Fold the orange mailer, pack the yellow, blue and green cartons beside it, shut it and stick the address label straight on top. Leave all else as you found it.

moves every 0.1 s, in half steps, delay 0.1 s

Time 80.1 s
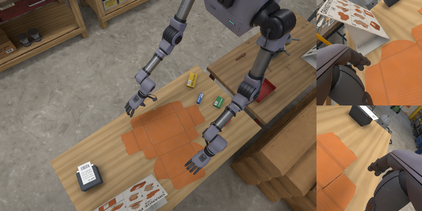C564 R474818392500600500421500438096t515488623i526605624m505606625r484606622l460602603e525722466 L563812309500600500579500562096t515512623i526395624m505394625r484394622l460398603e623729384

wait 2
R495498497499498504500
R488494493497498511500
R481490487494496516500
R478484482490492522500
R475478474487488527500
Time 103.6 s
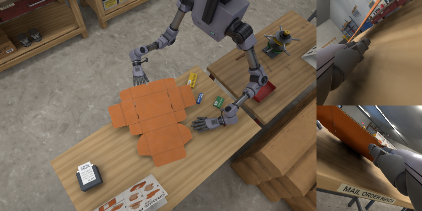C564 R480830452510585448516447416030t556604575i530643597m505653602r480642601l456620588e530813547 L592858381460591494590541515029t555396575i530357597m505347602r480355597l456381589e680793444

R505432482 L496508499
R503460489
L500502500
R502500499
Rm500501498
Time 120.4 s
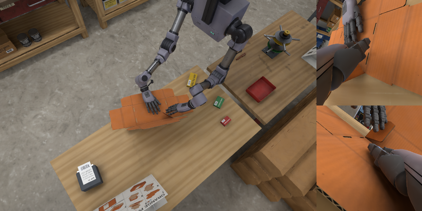C564 R501860421520593468541463417030t556604574i530643597m505653602r480645597l455624583e527794512 L551839394501593464594487467030t556396574i530357597m505346602r480355597l456380588e619814461

L482522522514494490500m500500499l499498496
L485522519512496490500m500500501
L490524516508496491500m500500501l499498496
L497524509502498493500l499498495
L502524508500498494500m500500499
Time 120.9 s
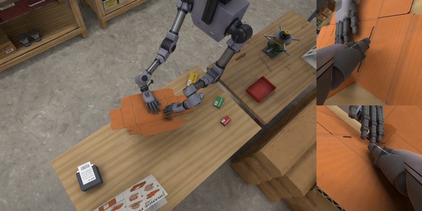C564 R501860421520593468541463417030t556604574i530643597m505653602r480645597l455624583e527794512 L546845399510596474594482470030t556396574i530357597m505346602r480355597l456379587e610813463

Ri500498503m500479519 L504524505498498494500m500501500l500499496
L504526505498500492500i500501501m500501501l500498496
Lm500502502l500500499
Rm500480518 L502522508499498490500i500502503l500500501
Ri499494506m500479518r501487512 Li500502503
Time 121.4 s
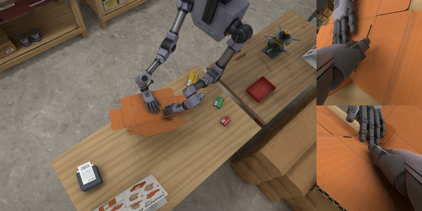C564 R501860421520593468541462417030t556604574i530643598m505654602r480645598l455624583e527794512 L546847398509596473594483470031t556396574i530355595m505345600r480355597l455377581e610813464

Ri500498502 Li500503503m500503502l500501502
R498520515520502502500i499495504 Li500502502m500502501l500501502
R484496515513500502500i500498502m500481517 Li500502503m500503502
R470478524507500502500i500499500m500481516r501489510 Li500503504m500502501l500501502
R458466542502502499500i500503497m500485512r501491507 Lm500503501
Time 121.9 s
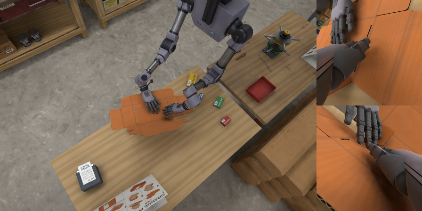C564 R500857421520592467541461418024t556604574i530640601m505646610r481637605l455624583e527794512 L546847398508596474594484470032t556396574i531355595m505345600r480355597l455377583e610813464

R461474564498504499500m500492505r500501499 Lm500501499l500501502
R465490586493504498500i500502498m500504497r499509493 Ll500500501
R466502604493504498500i500501499m500515487r499511490 Lm500501499l500501502
R466506610493504498500m500516486r499508492
R468506610491504497500m500512488r500504495 Lm500502502l501502502
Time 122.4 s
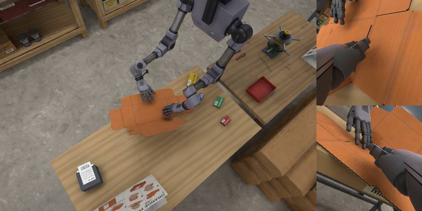C564 R490853441520590460538456419025t556604574i530643597m505644611r480641601l455624583e527805529 L546847399509596474594484470032t556396574i531355595m505345597r480355597l456377585e610813464

R468508610491504497500m500506494 Lm500502503l501503502
R468512608491504497500m500503497 Ll501502502
R470520601491504497500 Li499505505m500503504l500500499
R479540575493504498500 Lm500503504l500499499
R490568536 L504518505i499506506m500503505
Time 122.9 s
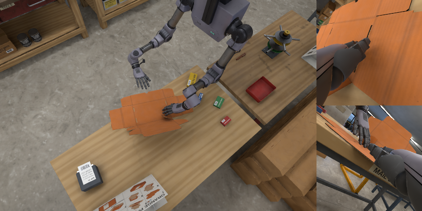C564 R481858470520585451533447422030t556604574i530643597m505654602r480644598l455624583e523812558 L546847399509596474594484471031t556396574i530356595m505345598r480355597l456379586e610813464

R501570498 Lm500503505
R508546470
R511524459 Lm500504505
R513510454 Li499506507m500504505l500499500
R513490459 Lm500504506
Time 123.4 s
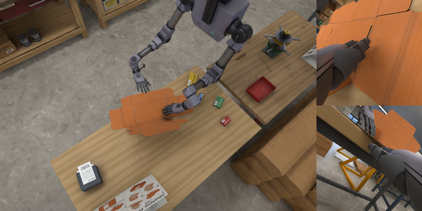C564 R483870462520585451532447422030t556604574i530643597m505654602r480644598l455624583e521810548 L546847399509596474594484470031t556396574i530356595m505345599r480355597l456378586e610813464

R507466475 Lm500505506
R504450484 Li499506507m500505507l500502502
R504442484 Li499506507m500507508l501503503
R507442475 Li499506507m500507508l501502502
R511446466m500503496r500502498 Li499506507m500506507l500499499
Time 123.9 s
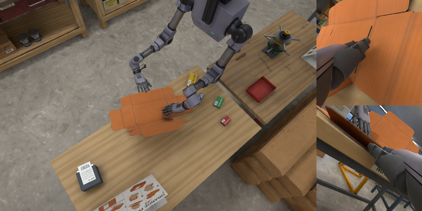C564 R484858455520585452532448421027t556604574i530643597m505649607r480643599l455624583e525811546 L546847399508596474594484471030t556396574i530357597m505346601r480355597l456380588e610813464

R514456456m500504495r500503497 Lm500506507l500498497
R517468447 Lm500506507
R520482442m500507493r500502497 Lm500506506l500499498
R521496437m500508492r500500499 Lm500505506l500499498
R520510442500498500500m500509491r500499501 Ll500499498
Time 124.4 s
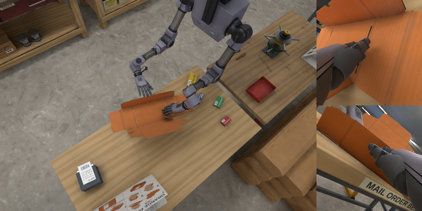C564 R488851441520585451532447422027t556604574i530643597m505649607r480645596l455624583e527808535 L546847399508596474595484472030t556396574i530357597m505346601r480355597l456378585e610813464

R515518454m500509490 Li499505506m500507507l500498498
R511524467m500506492 Li499505506m500508508l500497497
R508524479m500504494 Li499506506
R509524481m500502497 Li499508508l500500501
R507522483m500500501 Li499507507l500500501
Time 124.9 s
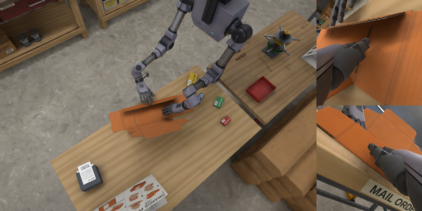C564 R490856433521584450533446422032t556604574i530643597m505658595r480645597l455624583e526804528 L546847399508596474595484471030t556396574i530357597m505346601r480355597l455375582e610813464

R507520488m500498503 Li499505505l501502503
Ll500501502
Rr500497504
Ri500499501m500495507r500496504
Rm500494508r500496505 Ll501502502
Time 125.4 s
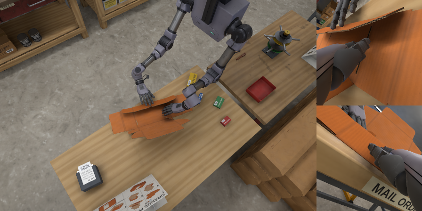C564 R490858431521583448532444423033t556604574i530644596m505660594r480647595l455624583e524802525 L545847399508596474595485472029t556396574i530357597m505347602r480355597l456377585e610813464

Ri500499501m500493509
Rr500496505 Li499504504
Rm500492510
Rm500491511 Ll500499498
Rm500491511r500496504 Ll500499497
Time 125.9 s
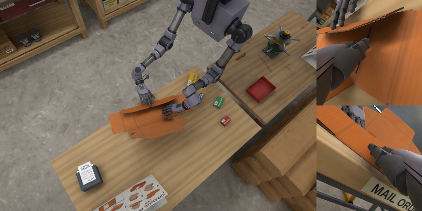C564 R490857430521583448532444424032t556604574i530643597m505658596r480646597l455624583e524802526 L545847399508596474595484472029t556396574i530357597m505347602r480355597l456380589e610813464

Rm500490512r500496504 Ll500498497
Rm500491510r500496504 Li499505505l500498496
Rm500490511 Ll499497495
Rm500490512 Ll499496493
Rm500490511 Li499504505l499496493
Rm500490512r500496504 Ll499495492
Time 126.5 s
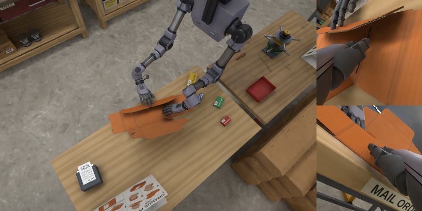C564 R490857430521583448532444424031t556604574i530643597m505657597r480644597l455624583e524802526 L545847399508596474595484472029t556396574i530357597m505347602r480355597l456379587e610813464

Rm500488514 Ll499495492
Rm500487514 Ll499495491
Rm500486515r500496505 Ll499496492
Rm500485515 Ll499497493
R507516504m500485515r500497504 Ll499497492
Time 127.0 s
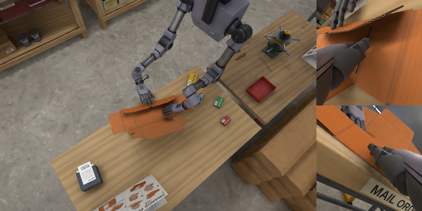C564 R490857430521582447532443424031t556604574i530643597m505656599r480644599l455624583e524802526 L545847399508596474595484472030t556396574i530357597m505346602r480355597l455374580e610813464

Rr500498502 Ll499497493
R509518503m500485515 Lm500507508l500498493
Ll500498495
Rm500484515r500499501 Ll500499495
Rm500484516 Ll501503503
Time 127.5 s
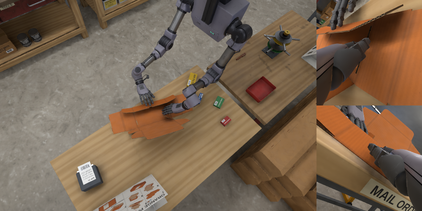C564 R491857430521582447532443424030t556604574i530643597m505655600r480643599l455624583e524802526 L545847399508596474595484472030t556396574i530357597m505346602r480355597l454371574e610813464

Rm500483516 Lm500507507l501503504
Rm500483516r500501500 Lm500506507l501503505
Li499504504l501502504
Rm500482517 Lm500507507l501502504
Rr500498502 Lm500506506l501502504
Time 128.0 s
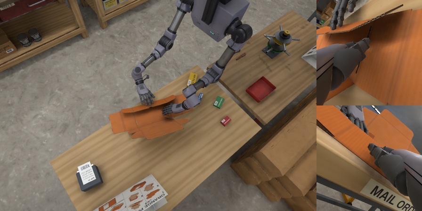C564 R491856430521582447532443424030t556604574i530643597m505655600r480644599l455624583e524802526 L545847399508596474595484472030t556396574i530357597m505346602r480355597l455374578e610813464

Rm500481517r500497503 Lm500506507l501502504
Rr500498502 Lm500507507
Rm500481517r500499500 Ll501501503
Rm500481517r500501499 Lm500507507l501501503
Rr500501498 Lm500507507
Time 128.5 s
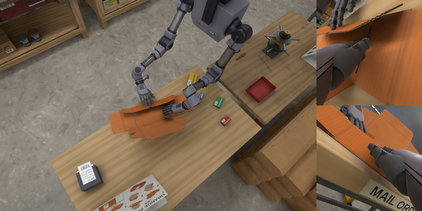C564 R491856430521582447532443425030t556604574i530643597m505654601r480643600l455624583e524802526 L545847399508596474595484472030t556396574i530357597m505346602r480355597l455376582e610813464

Rr500502498
Rr500501499 Ll501502502
Lm500507508
Rm500481518 Ll501502502
Rm500480518 Ll501501502
Lm500508508l501502502
Rm500480518 Ll501501502
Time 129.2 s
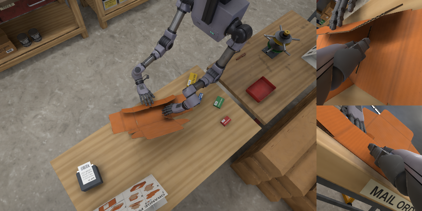C564 R491856430521582447532443425030t556604574i530643597m505654601r480645597l455624583e524802526 L545847399508596474595484472030t556396574i530357597m505346602r480355597l456378585e610813464

hold
Rm500479518 Li499504505
hold
Li499503505
Rm500479518 Ll500501501
Li499503504
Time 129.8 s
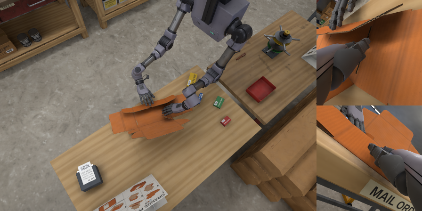C564 R491856430521582447532443425030t556604574i530643597m505654602r480645597l455624583e524802526 L545847399508596474595484472030t556396574i530357597m505347602r480355597l456379587e610813464

hold
Li499503503l500500499
hold
Li499504504l500499499
Li499502503
Ll500499499
R506520507 Li499502502l500499499
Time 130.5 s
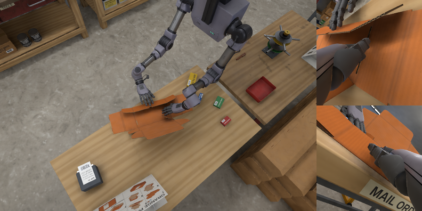C564 R491856430521582447532443425030t556604574i530643597m505654602r480645597l455624583e524802526 L545847399508596474595485471029t556396574i530357598m505347602r480355597l456378586e610813464

R504504520 Li499502502l500499498
R500486535 Li499502502
R496480549 Li499502501
R491480553m500491506 Li499502501m500507508l501500500
R488488558m500498501 Li499502501l500499499
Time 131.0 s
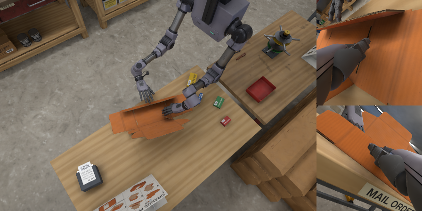C564 R489852437520584449532445423021t556604574i530643597m505636617r480645597l455624583e527806531 L545847399508596474595484471029t556396574i530357598m505347602r480355597l456378584e610813464

R487500562m500504498 Li500501500
R487506562m500515489 Li500501499
R488508558m500516486 Li500500498m500507507l500500501
R493482538m500513487 Li500499497
R499448517m500506493 Li500499497l501501502
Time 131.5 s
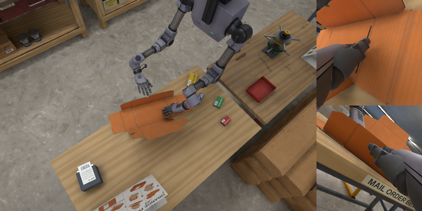C564 R486851452520585451533447422027t556604574i530643597m505649607r480645597l455624583e527811543 L546847399508596474595484472030t556396574i530357597m505346601r480355597l455376584e610813464

R499428504m500503497 Li500499496m500508508l501502502
R501428504 Li500498496m500508509l501503503
R501454504 Li500497494m500509510l501502501
R501484504 Li500500498l501500500
Lm500510511
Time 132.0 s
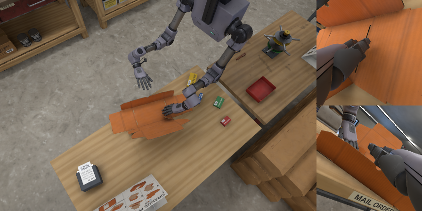C564 R486835452520585451533447422029t556604574i530643597m505653602r480645597l455624583e527811545 L546847398509596474595484472032t556396574i531354591m505344599r480355597l456379586e610813464

Li499504506l500501501
Li499503506m500511512l501500500
hold
R502502506 Li500502503m500512512l500500501
R502502508 Ll500500501
Li500502503m500512512l500499500
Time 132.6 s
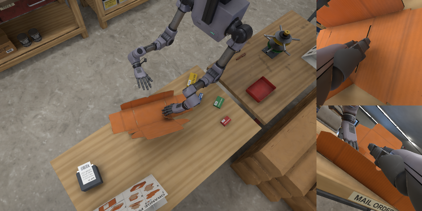C564 R486835452520585451533447422029t556604574i530643597m505653602r480645597l455624583e527812546 L546847399508596474595484472031t556396574i530356595m505345601r480355597l456379586e610813464

Lm500512512l500499499
Ll500501500
Lm500512512l501502502
Rt501499500i500500501 Ll500499498
Rt515486508i499493508m500495504r500498501
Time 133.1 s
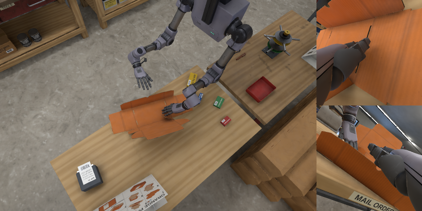C564 R486835453520585451533447422030t556604574i530643597m505653602r480645597l455624583e527812546 L546847399508596474595484472030t556396574i530356596m505346601r480355597l456381589e610813464

R501502504t522458526i498480518m500486512r501492508l501497503 Lm500513513l499496494
Rt507429543i497471523m500471520r502484514l502491510 Ll499497494
Rt467410544i497472518m500462518r503468521l504484516 Ll500497494
Rt441421527m500471512r503474515l504482516 Ll500497495
Rt453453509i499489505m500483504r502483508 Ll500498495
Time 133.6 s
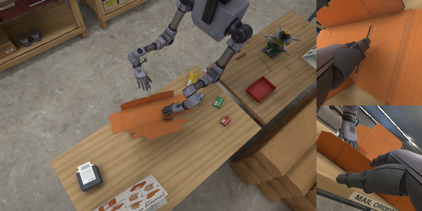C564 R486835453520585451533447422085t545512626i526610622m505614625r483616618l459610598e527812546 L546847399508596474595484472030t556396574i530356596m505346601r480355597l456379586e610813464

Rt476475497m500492501r501490503 Ll500498495
Rt489490497 Ll500500497
Lm500514513l500499496
Rt495502501i500498501r500498501l500499501
R502488485507496494500t498507501i499494501m500496500r500495500l501497502 Li500502502l500499498
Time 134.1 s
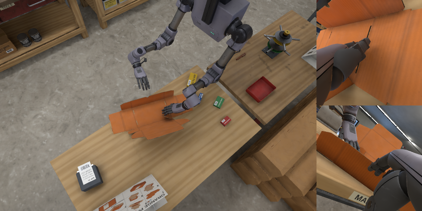C564 R486835453520585451533447422096t516488623i526605625m505606625r484606621l460602603e527812546 L545847399508596474595484471030t556396574i530356596m505346602r480355597l455377581e610813464

R503468455515488487500t499508501i499493501m500495500r501494500l501496502 Ll500499500
R503452432521482481500i500496500 Li500502502
R503448428523482480500i500501499m500495500r500495500l501497502 Li500503503m500513513l500500502
R504450430523484480500i500504498m500495500r501494500l501497501
R506454429523482480500i500504498l501495502 Ll500501502
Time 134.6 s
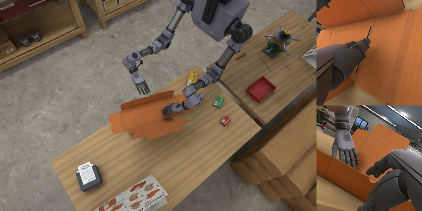C564 R487825438538587468536455418087t515496624i525595627m505600625r485599621l462596606e519801527 L545847399508596474595484471030t556396574i530357597m505347602r480355597l455376581e610813464

R509468441520486484500i500504498m500495500r500494500l500498501
R515492458514490490500t500500499i500504498m500495500r501494500l500499501 Ll501501502
R521516479507494496500t500503500i501509498m500495500l501497501 Ll501501502
R520524490t500505500m500495500r500495500l501497501 Ll501501502
R518528497502500499500m500495500r500495500 Ll501501502
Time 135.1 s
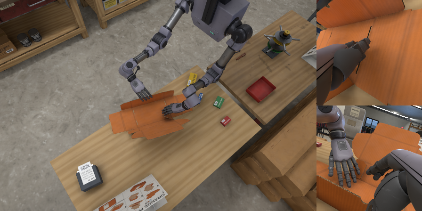C564 R491822426550585485540461417081t515500625i525599626m505592625r485589621l463591608e511779508 L545847399508596474595484471029t556396574i530357597m505347602r480355597l455377583e610813464

R516528499t500504500m500495500r500495500l501497501 Ll501501502
R516528499t500504500m500495500r500495500l501494501 Ll501501502
R517528501t500504500m500495500r500495500l502492501 Ll501502503
R516528499t500504500m500495500r500495500 Lm500513512
R516528499t500504500m500495500r500495500l501496500
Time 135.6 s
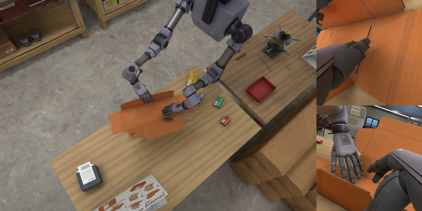C564 R495828425550585485540462417074t515505625i526602626m505585625r486582621l464583610e512780507 L545847399508596474595484471029t556396574i530357597m505347602r480355597l456378586e610813464

R513520500t500504500m500495500r500495500l501496500
R507510502t500504500m500495500r500495500l501496500
Rt500504500m500495500r500495500l501496500
Rt500504500m500495500r500495500l501496500 Ll500499500
Rt500504500m500495500r500495500l501496500 Lm500512512
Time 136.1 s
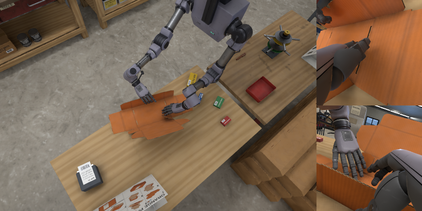C564 R497831424550585485540462417063t515511625i526602626m505577625r487574621l466577610e513780507 L545847399508596474595484471029t556396574i530357597m505347602r480355597l456379586e610813464

Rt500504500m500495500r500495500l501496500
Rt500504500m500495500r500495500l501496500
R503500503t500504500m500495500r500495500l501496500 Ll500499499
Rt500504500m500495500r500495500l501496500
Rt500504500m500495500r500495500l501495500 Ll500499498
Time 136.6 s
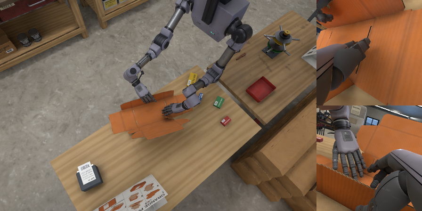C564 R497831424550585485540462417054t515517625i526602626m505569625r488566621l467571610e513780507 L545847399508596474595484471029t556396574i530357597m505347602r480355597l456378586e610813464

Rt500504500m500495500r500495500l501495500 Ll500499498
Rt500504500m500495500r500495500l501495500 Ll500499498
Rt500504500m500495500r500495500l501494500
Rt500505500m500494500r500495500l501494500 Lm500513512l500498497
Rt500505500m500494500r500495500l501494500
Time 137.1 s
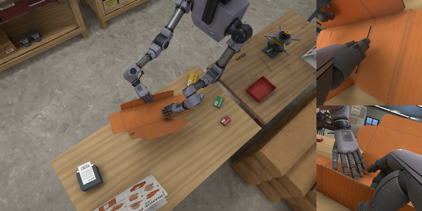C564 R497831424550585485540462417044t515523625i526602626m505561626r488559622l469562610e513780507 L545847399508596474595484471029t556396574i530357597m505347602r480355597l456379587e610813464

Rt500505500m500494500r500495500l501494500 Ll500498496
Rt500505500m500494500r500495500l501494500 Lm500512511l500498496
Rt500505500m500494500r500495500l501494500 Ll500498495
Rt500505500m500495500l501495500 Li499502503l500497494
Rt500505500 Ll500497494
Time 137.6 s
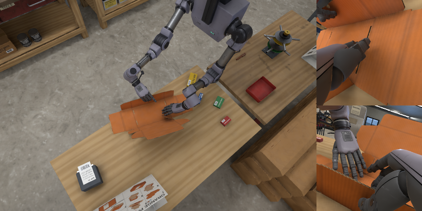C564 R497831424550585485540462417032t515530625i526602626m505552626r489552622l471554610e513780507 L545847399508596474595484471030t556396574i530357597m505347602r480355597l456378584e610813464

Rt500505500 Lm500513512l500498495
Rt500505500 L511506507500498487500l500499497
Rt499505500 L511486509500492494500
Rt499506500 L518472499494494500500m500513512l500500501
Rt500505500 L529466485483502505500i500499499
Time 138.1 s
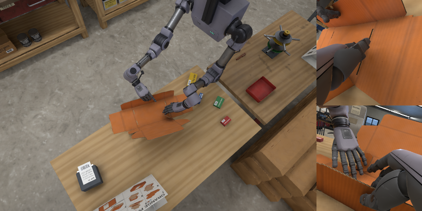C564 R497831425550585485540462417025t515537625i526602626m505551626r489551622l471552610e513780507 L547843400508596474596485475023t556396574i530359600m505359613r480355597l455376579e611814465

Rt501510496i500496501m500496498r498518500l496517500 L535466477476508511500i500498498m500494495l501501503
Rt503525488i499487503m500490495r498521500l496520500 L537468476475512514500i500498498m500491492l501501503
Rt506537477i498478503m500486491 L545470484477512513500m500490491l500502504
Rt506536478i499481502m500484491 L558470497479510513500m500492493
Rt505531481i499488500m500481489r500502500 L568470511481510512500m500495495l500501503
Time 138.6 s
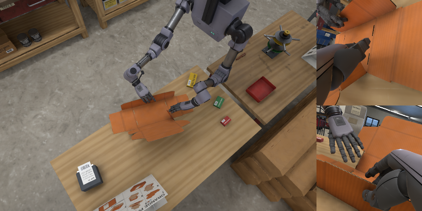C564 R497831424550585485540462417004t516549620i523579629m505557627r487571622l467571610e513780507 L559834394493588453595491469028t556396574i530357597m505349605r480355597l456377584e631817465

Rt503525486i500495499m500474486 L572470518485508513500m500497497
Rt504533485i499489494m500471484r500496500l501496500 L563456516488508510500
Rm500470484r501492500l501493500 L552438514492506507500l500500499
Rt504533483i500491493m500469482r501489500l502490500 L534422509495504506500m500501500
Rt504532481i500497497m500466479r501489500l502490500 L521412506
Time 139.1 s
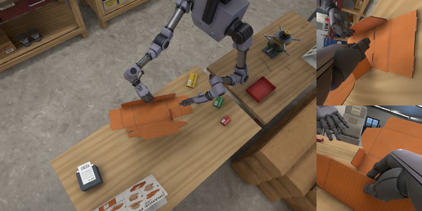C564 R497831424550585485540462417000t517554622i522570626m505559630r487566622l468567610e513780507 L573821398483582445593495464029t556396574i530357597m505349605r480355597l456378586e659811460

Rm500465478r501491500l502492500 L509436503l500499499
L502474501m500495494
R499502502t503530481i500494499m500464477r500499500 Ll500498498
Rm500464476r500495498 Ll500498498
hold
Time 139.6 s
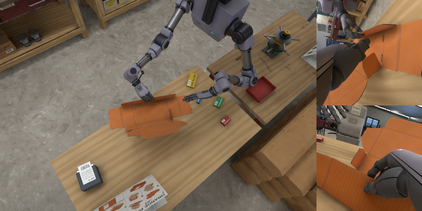C564 R497831425550585485540462417000t517555622i523572625m505559630r488557622l470558610e513780507 L575810399482582445593496463028t556396574i530357597m505350606r480355597l456377585e669803449

Lm500501500
Rt503530481m500463475
L499500496
R500500500500502500500 Lm500494493
Rt502529482i500494499m500463474
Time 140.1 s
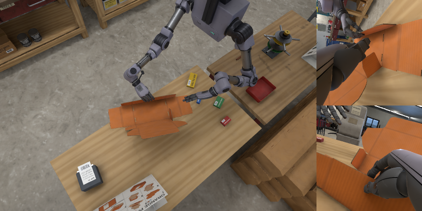C564 R497831424550585485540461417000t517555622i523572625m505559630r488556622l470557610e514780507 L575810398482581445593496464027t556396574i530357597m505353609r480355597l456377585e669802449

L500500500m500494493
hold
Lm500501500l500499498
Lt509506503i499504504m500501501
Lt522528518i498515514m500511508r501505505l500500499
Lt517558537i497527522m500525514r501513512l501504505
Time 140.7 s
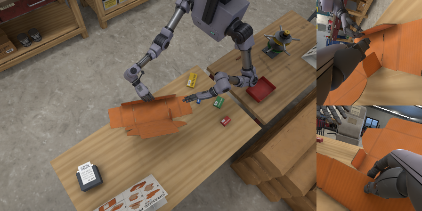C564 R497831424550585485540461417000t516555622i523572625m505559630r488556622l470557610e514781507 L575810398482582445593496463027t557397574i530357598m505352608r480355597l456378585e669802449

Lt487583546i497528520m500533515r503527520l502510510
Rt501528483i500495499r500495498 Lt441592534m500529510r503530518l503513512
Lt446563516i498514506l503515512
Lt463530502i499508503m500510501r501514505
Lt487513497
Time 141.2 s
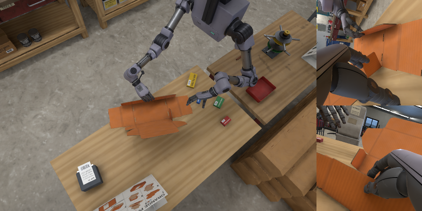C564 R497831424550585485540461417000t516555622i523572625m505559630r488556622l470557610e514781507 L575810398482582445593496463096t525504625i526392623m505390626r483389620l459394600e669802449

Lt493506498l501503502
Lr500501501l500501501
hold
Ri501496499m500464475
hold
